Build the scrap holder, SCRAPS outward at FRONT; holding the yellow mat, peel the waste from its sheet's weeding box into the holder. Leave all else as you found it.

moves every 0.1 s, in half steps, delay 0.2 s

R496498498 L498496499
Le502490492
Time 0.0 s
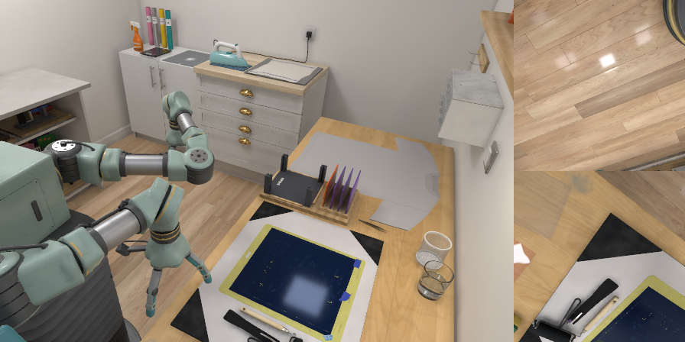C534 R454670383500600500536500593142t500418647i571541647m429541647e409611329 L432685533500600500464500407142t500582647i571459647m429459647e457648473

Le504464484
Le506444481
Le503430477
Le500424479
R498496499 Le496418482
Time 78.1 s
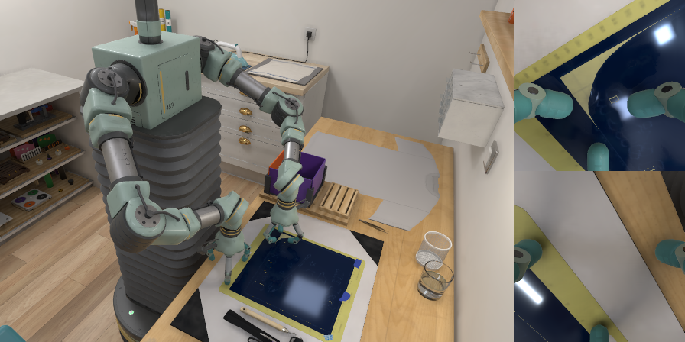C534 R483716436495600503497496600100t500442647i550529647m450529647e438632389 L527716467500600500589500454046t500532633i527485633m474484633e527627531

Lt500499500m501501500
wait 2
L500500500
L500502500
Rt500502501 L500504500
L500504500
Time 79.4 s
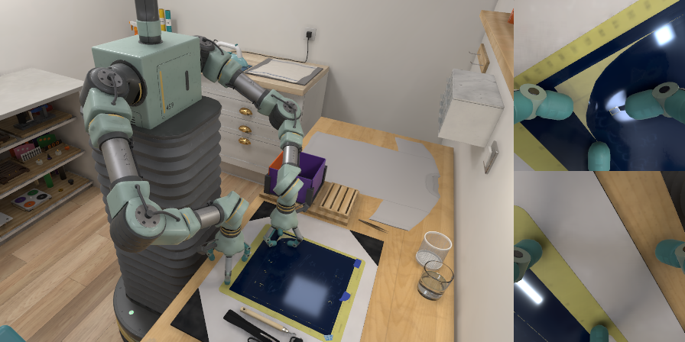C534 R483716436495600503496497600100t500442647i550529647m450529646e438632389 L527720467500600500589500454044t500530633i526485633m475485632e525629530

Rm508494501 Li500499500m504502500
Lt500497500m504502500
L498500499t500497500m504503500
Rt500503501 Lm504503500
Lt500497500m505503500
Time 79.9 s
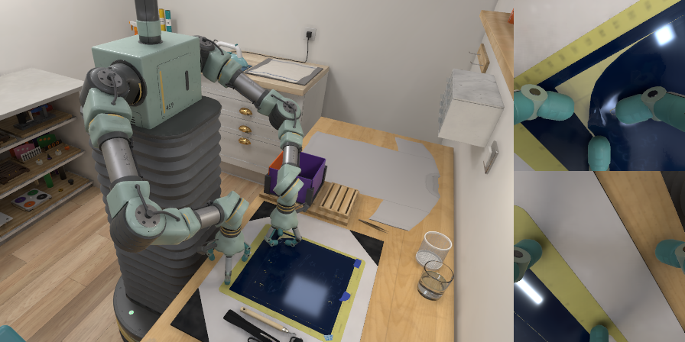C534 R483716436495600503497497600100t500442647i550529647m450529646e438632389 L527720467500600500589500454034t500522633i525485632m480488633e525629530

Lt500497500m505503500
Rm508493501 L501502503t500497500m501500500
Lt500497500
L503502504501500498500t500497500
Rt500502500 Lt500497500
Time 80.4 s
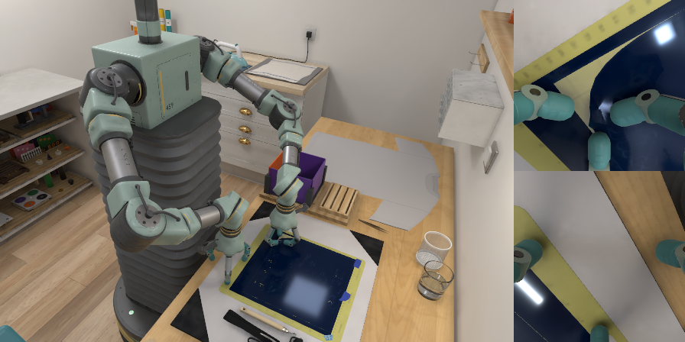C534 R483716436495600503496497600100t500442647i550529647m450529646e439632389 L527720467499600500589500454028t500517633i525485632m483490633e525629530

Lt500497500
Lt500497500
Lt500497500
Lt500497500
Lt500497500
Lt500496500
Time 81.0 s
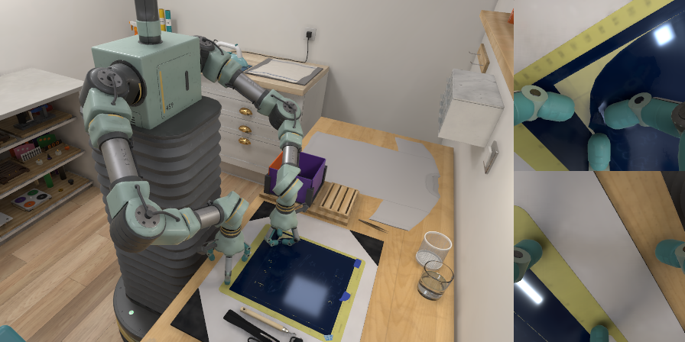C534 R483716436495600503496496600100t500442646i550529647m450529646e438632389 L527720467500600500589500454025t500513633i525485632m482490633e525629530

L501502503t500496500
Lt500496500
Rt500503501 Lt500496500
Lt500495500
Rm508492501 Lt500495500
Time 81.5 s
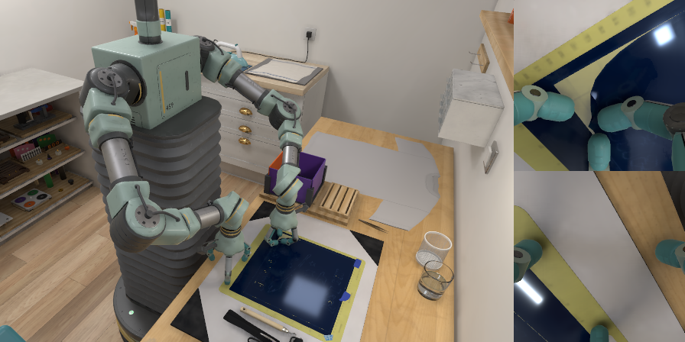C534 R483716436495600503497496600100t500442646i550529647m450529646e438632389 L527720467500600500589500454022t500508633i525485632m482490633e525629530

Lt500498499i498502500m503502499
Lt500495496i492505497m508506496
Lt500493494i487508494m513508492
Lt500492494i487507493m513508492
Lt500493496i491505495m510505494
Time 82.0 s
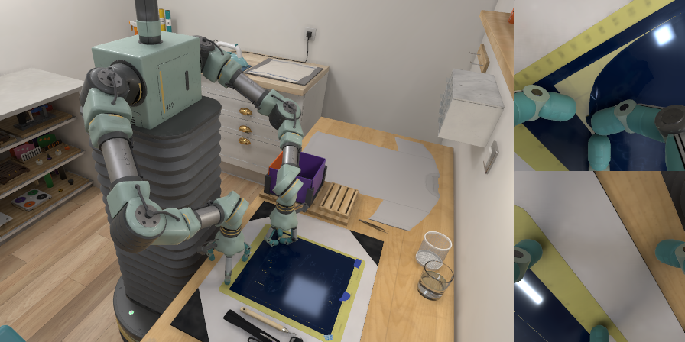C534 R483716436495600503496497600100t500442647i550529647m449529646e439632389 L527720467500600500589500454015t500502632i523487632m484491632e525629530

L500500500t500494497i495503498m509506495
Rt500503500 Lt500503504i501500505m501501503
L500502500i506497505
Rm509492501 L498502499m502502502
Lm503502501
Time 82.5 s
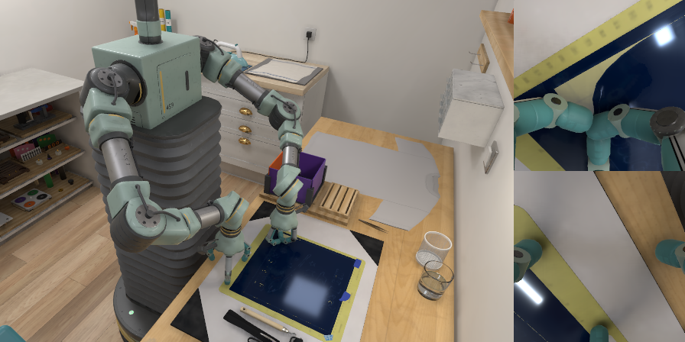C534 R483716436495600503496497600100t500442647i550529647m449529646e439632389 L527720467500600500589500454004t500498631i513493630m490493631e525630530

hold
Rt500504501 L500504500500500500500m504503501
Rm509493502
hold
L500504500m504503500
Rm507495501
Rm506496501 Lm505503500
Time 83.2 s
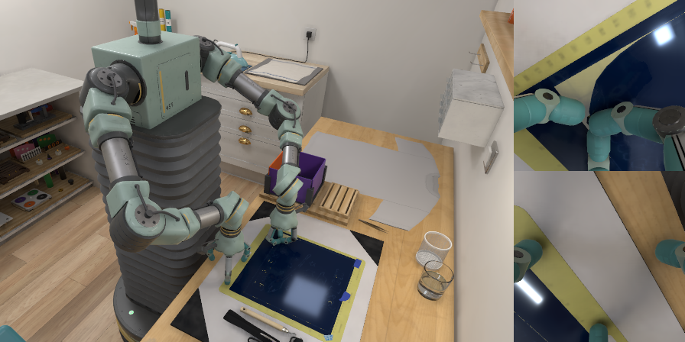C534 R483716436496600503496496600098t500442647i550529647m451527647e438632389 L527720467500600500589500454005t500500632i518490632m491494633e525629530

Rm504497501 L500502500
Rm503498501 L500498500
Rm502499501 Lm505504499
Rm501500501 Lt500496497i496502498m505504496
Rt500502500 L500500500t500492494i491505495m510506492
Rm500501502 Lt500489492i488507492m514508488
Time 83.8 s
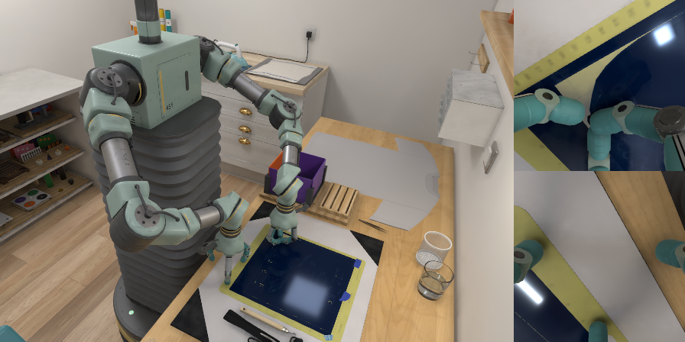C534 R483716436495600503496497600096t500443647i550529647m453526646e438632389 L527719467500600500589500454006t500501633i518490632m491495634e525629530

Rm499501502
Rm498502502 Li494504496m515509489
Rt500501501 Lt500492493
Rt500500501m497503502 Li494504496
Rm496503502
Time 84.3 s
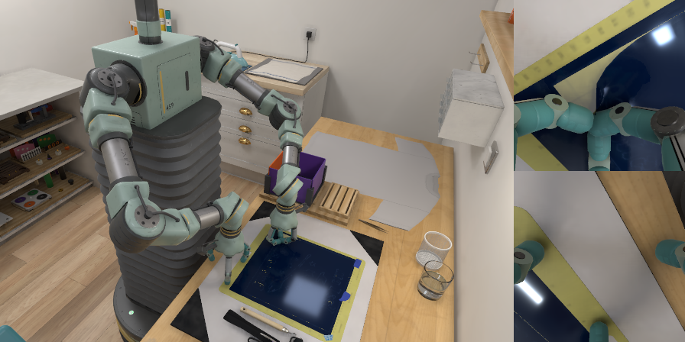C534 R483716436496600504496496600096t500444646i550529647m453526646e438632389 L527720467500600500589500454001t500499632i512493629m491495633e525629530

Rt500499500m495504501
L501492498t500487488i488507491m520512482
R492520502m494505501 L504484493t500486486i486509489m522513479
Rm493505501 L505476487t500485486
Rt500498501m493506501 L506474485i486509489m522513479
Rm492506501 L506474485
Rm491507501 L505476487
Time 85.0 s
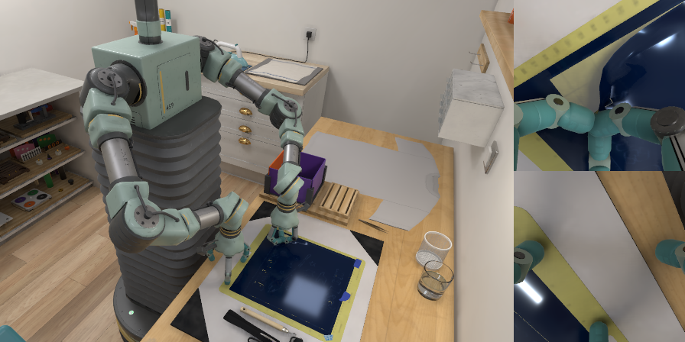C534 R483716436496600504496496600096t500443646i550529647m453526647e438632389 L527717465500600500589500454000t500499632i511493629m491495633e526628529

Rt500497500 L504480488
Rm490508500
Rt500496500m489509500
hold
Rt500496500m489509500
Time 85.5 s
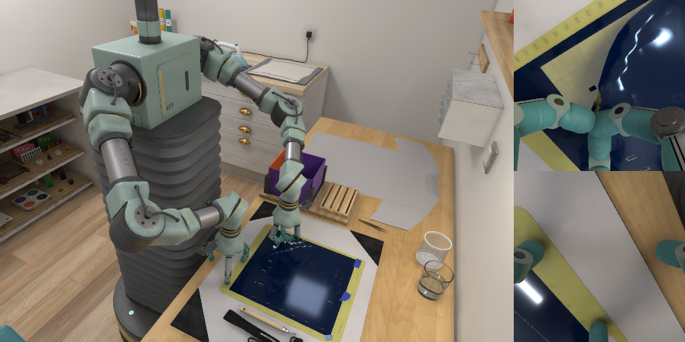C534 R483716436496600504496496600096t500443647i550529647m453526647e438632389 L528713463500600500589500454000t500499632i511494629m491495633e526625527

Rt500496500
Rt500496500 L502488496498500499500
Rm493504500 L505474487494500499500
Rm494503500 L509458475492500498500
Rt500502501i496498500m501498501 L510448469490500497500
